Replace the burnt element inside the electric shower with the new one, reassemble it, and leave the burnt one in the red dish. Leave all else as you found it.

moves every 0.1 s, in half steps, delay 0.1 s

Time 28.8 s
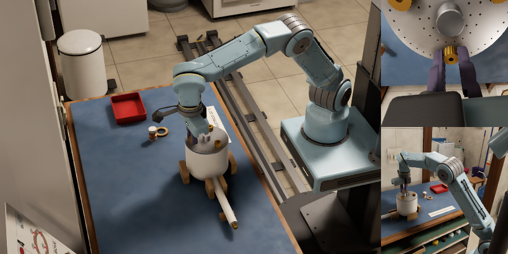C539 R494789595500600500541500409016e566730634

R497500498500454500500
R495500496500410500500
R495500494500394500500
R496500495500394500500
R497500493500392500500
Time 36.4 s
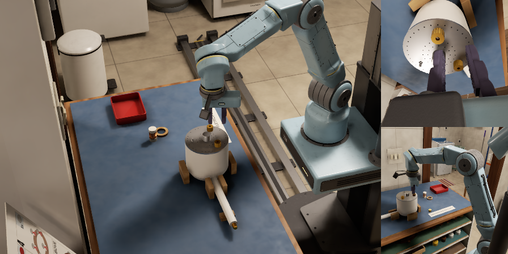C539 R509781601500600500598500480026e574719650

R497502449500596500500
R498500454499588502500
R499500464499568502500
R499500477498542499500
R500500490498518499500
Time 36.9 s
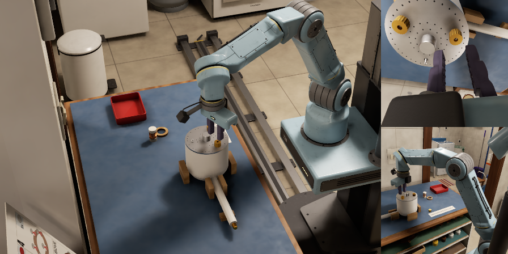C539 R509782590500600500562500422026e573723640

hold
hold
R499502502500500500500
R502510504
R507522507500498500500
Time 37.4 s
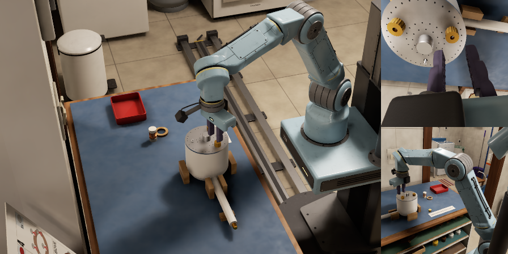C539 R509783590500600500561500421026e573723641

R508530506
R505532504500498500500
R503526500500498500496
R505514494
R505506494500500500474
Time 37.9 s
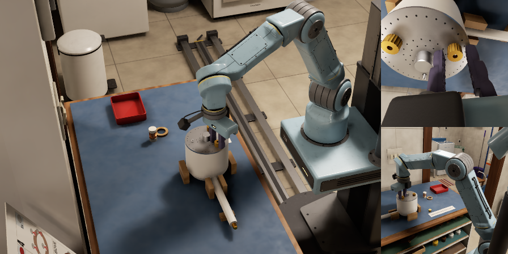C539 R511789591500600500562500422022e574723641

hold
hold
hold
hold
hold
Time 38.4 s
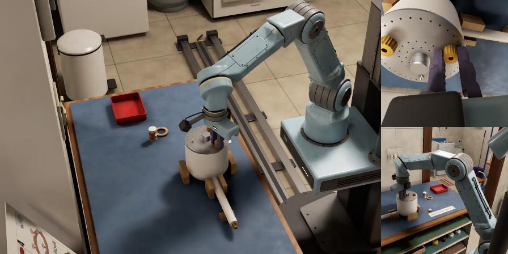C539 R511790590500600500562500422016e574723640

R498500499500476500500
R497500498502434501500
R496500495500402500500
R496500495500392500500
R497500493499392502500
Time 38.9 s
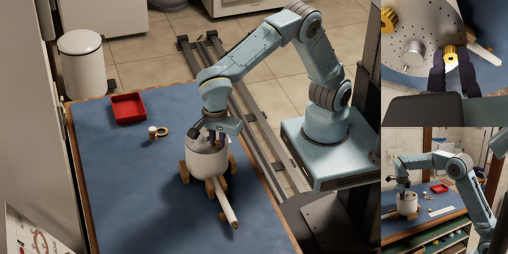C539 R511790589500600500597500474015e571723642

R497500493499394502500
R499500494500392500500
R500500493502392501500
R502500494500392503500e482502514
R502500497499392502500
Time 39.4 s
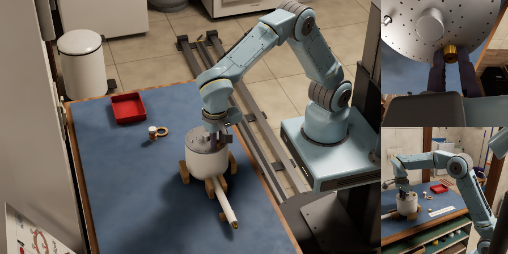C539 R511790587500600500574500568015e567724645

R502500497499392502500
R502502497500392503500
R504502498500394503500
R504502501499392502500
R503502502499392502500
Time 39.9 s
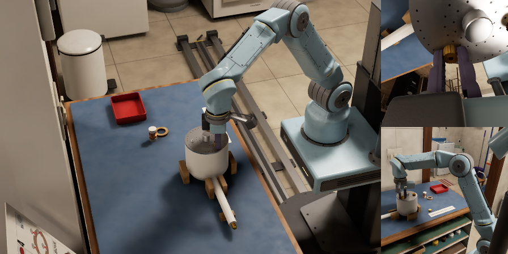C539 R513790587501600500481500598015e564724649

R503502502499392502500
R502502504499394502500
R501502506499392502500
R501502506499392502500
R499502504499392502500e482502522
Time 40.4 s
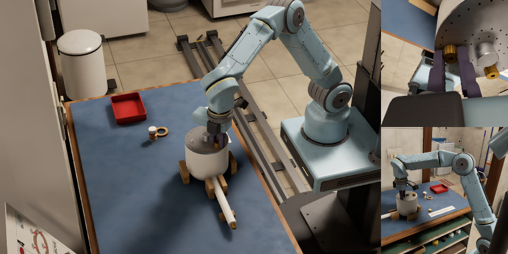C539 R514789588501600500406500535015e562724653

R498502506499396502500
R498502506499394502500
R496502505500398500500
R495502504500398500500
R495502504500398500500
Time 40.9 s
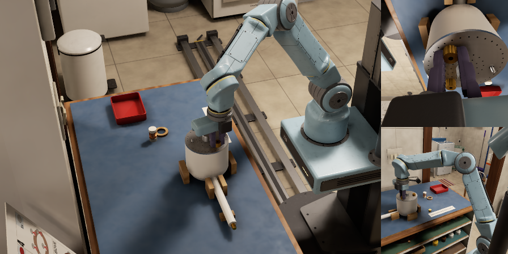C539 R514789590500600500418501442015e557725658

R495502504500396500500
R493502503500402500510
R496502502500434500500
R497502500500472500500
hold
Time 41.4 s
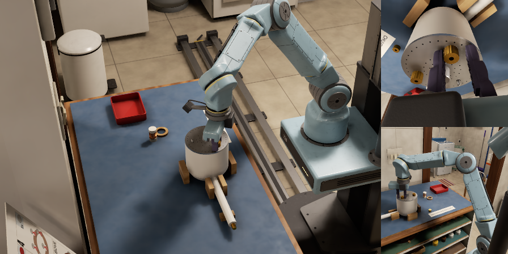C539 R513790591500600500475500403026e554727661

R501500498500502500500
R504500501500536500500
R510500503500576500500e516490499
R512500501499598502500e521490495
R511500495499602502500e521490488
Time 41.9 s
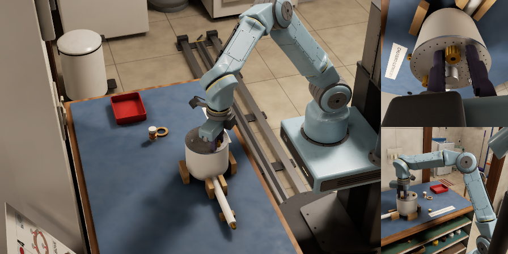C539 R514790591500600500434500425026e557725660

R507500490500604500500
R504498491500604500500
R503500490500604500500
R501500488500602500500
R498500489500602500500
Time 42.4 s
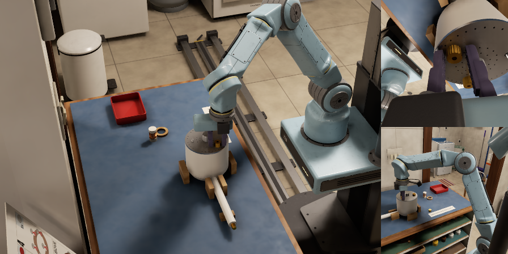C539 R515790588500600500401500514026e561724655

R495500489500604500500
R493500490500608500500
R491500491500608500500
R490500493500608500500
R489500495500608500500
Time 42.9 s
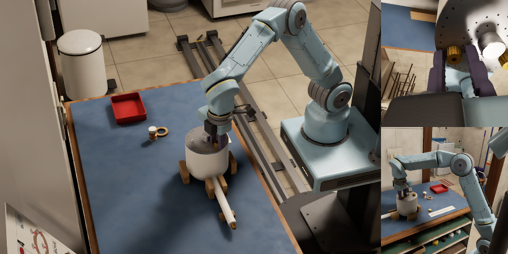C539 R514789586500600500458500591026e564724649

R488500499500608500500
R489500502500608500500
R489500502498608499500
R489500505500608500500
R490500507500608500500e505500494
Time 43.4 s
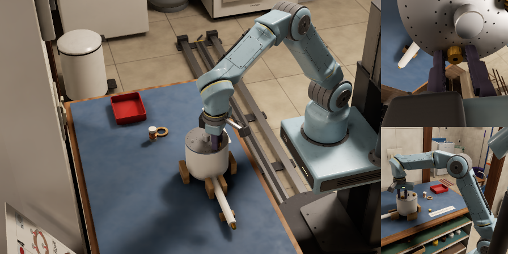C539 R511790586500600500555500583026e566724645

R491500509500608500500
R493500513500608500500
R500500510500606500500
R506500509500604500500
R507500507500590500474
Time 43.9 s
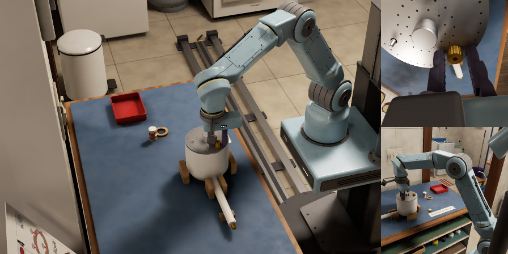C539 R510790589500600501600500497026e570724642

R504498505499550502500
hold
R500502500500502500500
hold
hold
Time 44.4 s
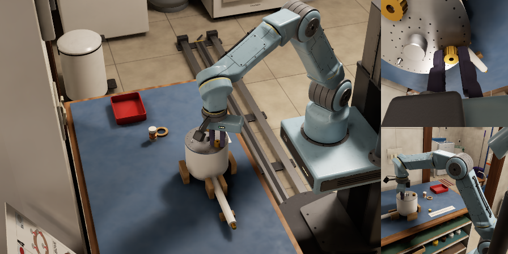C539 R511789589500600500597500474016e571723642

hold
hold
R500502497500454500500
R499502494500410500500
R500502493500394500500
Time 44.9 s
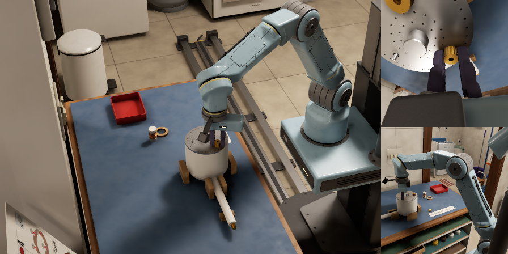C539 R511789589500600500600500507016e570723643

R500502493500394500500
R502500494500394500500
R504500495502392501500
R505502496502394501500
R505502496500392500500
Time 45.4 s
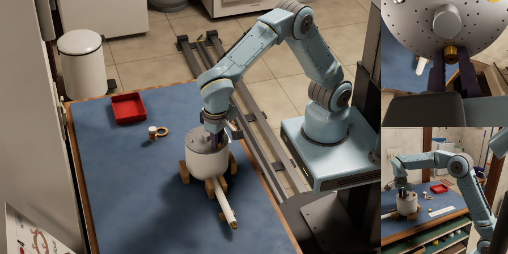C539 R512789587500600500547500588016e567724646

R507502497500390500500e484502518
R506502499500392500500
R506502502500394500500
R505502504500394500500
R505502504500394500500
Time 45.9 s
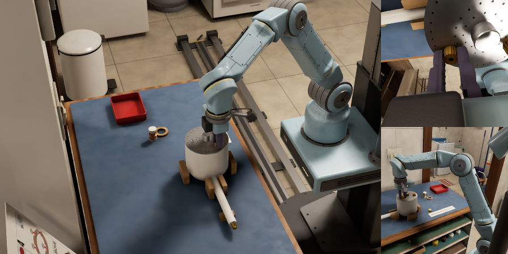C539 R513789587500600500450500587016e563724650

R504502505500392500500
R503502507500392500500
R501502508499394502500
R500502507500398500500
R497502508500398500500
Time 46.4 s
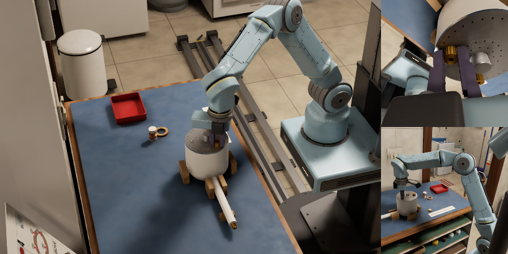C539 R515789589500600500400500503016e560724655

R497502508500398500500e480506520
R495502506500398500500e479506522
R494502505500398500500e480506518
R494502505500398500500e481508516
R492502504500398500500e481510516
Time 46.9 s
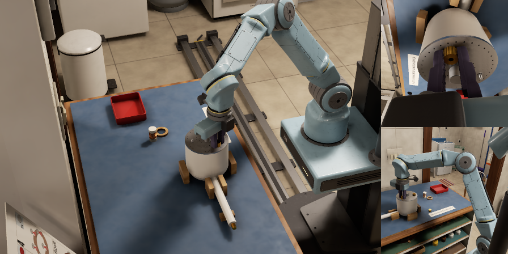C539 R514789590500600500440500420016e555726659

R490502503500398500500e479512515
R492502501500416500510
R494502501500458500500
hold
hold
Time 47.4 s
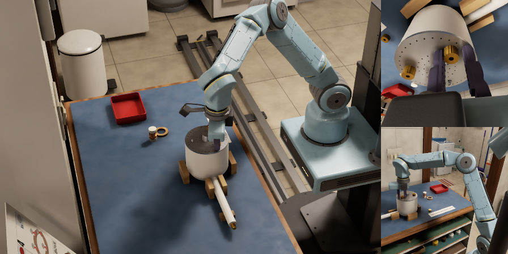C539 R512789591500600500494500400026e552728661

R503500500500520500500
R508500503500560500500
R512500504499590502500
R510500500499602502500
R508500496500604500500
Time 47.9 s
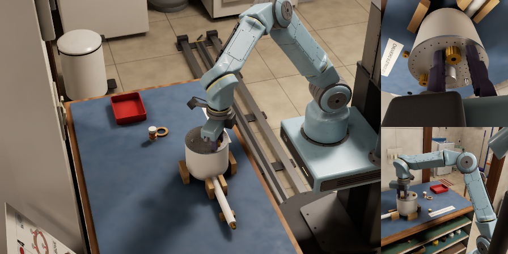C539 R514789591500600500439500420026e557725660

R506500492500600500500
R507500490500602500500
R505500489500602500500
R501500488500600500500
R498500489500602500500
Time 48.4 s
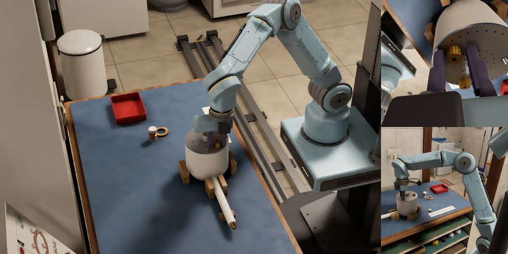C539 R516789588500600500400500503026e561723655

R495500489500606500500e506502485
R494500491500606500500e505502486
R494500491500606500500
R491500491500606500500
R489500495500608500500
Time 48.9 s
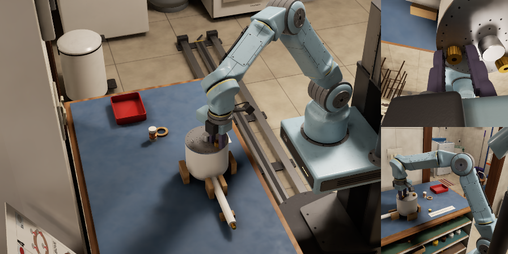C539 R514789586500600500449500586026e563724650

R490500497500606500500
R490500497500606500500
R487500501500606500500
R489500505500608500500
R491500506500606500500
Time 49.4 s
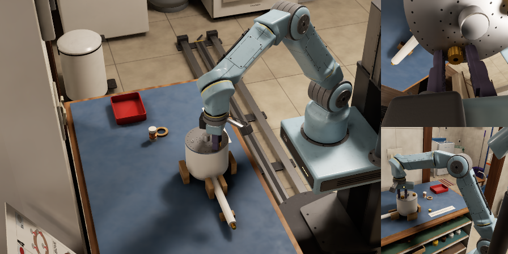C539 R511790586500600500546500589026e566724645

R491500509500606500500
R493500510498606499500
R495498511500606500500
R497500510500606500500
R500500510500606500500
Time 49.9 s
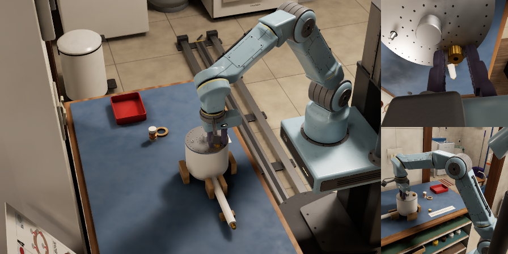C539 R509789588500600500600500509026e569724642

R502500511500606500500e513494499
R506500509500604500500
R509500504499602502474
R509500501499574502500
R504500501500534500500
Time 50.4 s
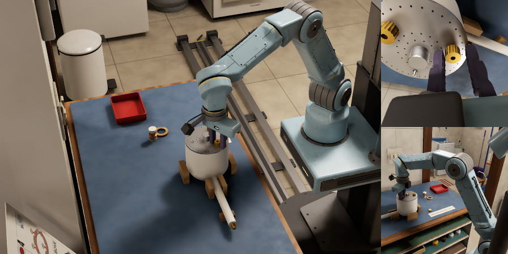C539 R511789590500600500568500427017e574722641

hold
hold
hold
hold
hold
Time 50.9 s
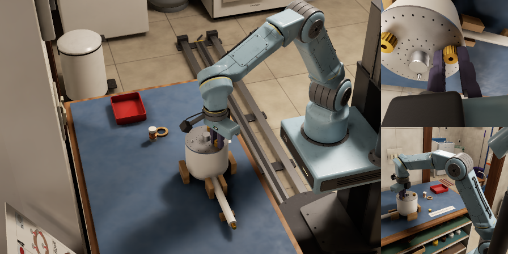C539 R511789590500600500566500425016e574722641

R497500498500456500500
R496500495500410500500
R497500493500394500500
R497500493500392500500
R497500493500392500500
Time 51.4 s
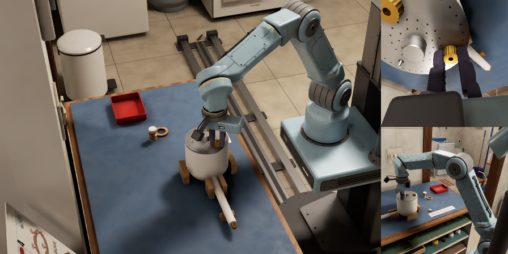C539 R511789589500600500599500488016e571723643

R500500493500392500500
R502500494500394500500
R502500494502394501500
R504500495502394501500
R504500495500392500500
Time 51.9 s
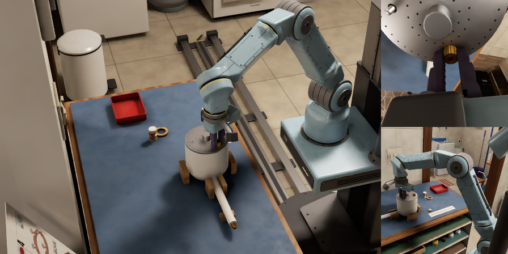C539 R511789587500600500562500578016e567723645

R504500498500392500500
R504500498499394502500
R504500501500394503500e486502519
R504500501500390503500
R505500504499390502500
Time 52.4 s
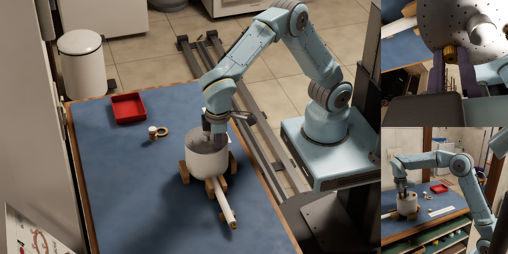C539 R513789587500600500466500594015e564724650

R505502504499394502500
R504502505502394501500
R501500506502394501500
R501500506500396500500
R501502506499398502500
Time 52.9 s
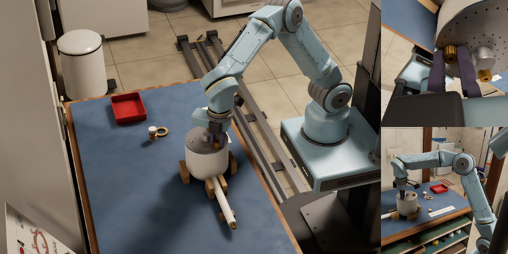C539 R514789588501600500402501522015e561724654

R498502506499398502500
R498502506500398500500
R496502505500396500500
R496502505499398502500e480508518
R495502504500398500500
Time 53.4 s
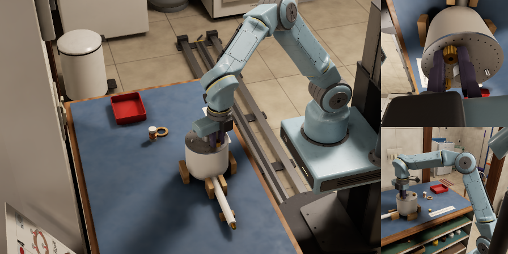C539 R514789590500600500427500432015e557725659

R493500503500396500500
R493500503500410500510
R497502500500448500500
R498502499
R498500499500498500500
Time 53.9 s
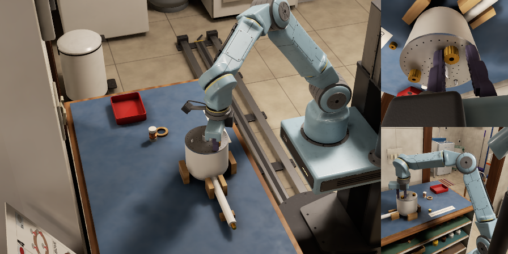C539 R513789591500600500480500402026e553727661

R500500500500514500500
R506500502500552500500
R510500503500588500500
R511500498499602502500
R509500494500604500500
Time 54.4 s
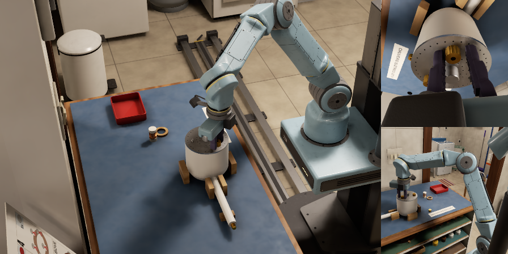C539 R514789591500600500431500427026e558725659

R507500490500602500500e512494487
R505500489500604500500
R503500490500602500500
R500500490500602500500
R497500490500606500500
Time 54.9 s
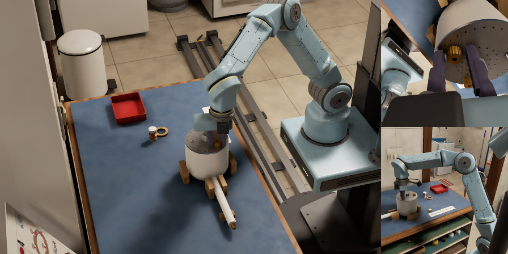C539 R515789588500600500401500516026e561723655

R495500489500606500500
R494500488500608500500
R491500491500606500500
R489500495500606500500
R488500496500606500500
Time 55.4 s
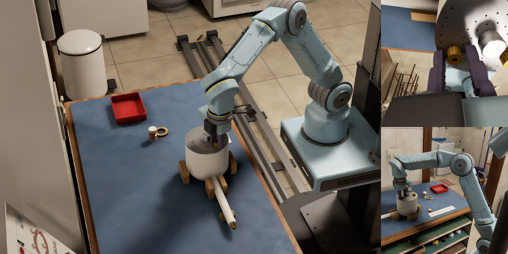C539 R513789586500600500460500592026e564724649

R490500497500610500500
R490500500500610500500
R489500502500606500500
R489500505498606499500
R490500507498608499500
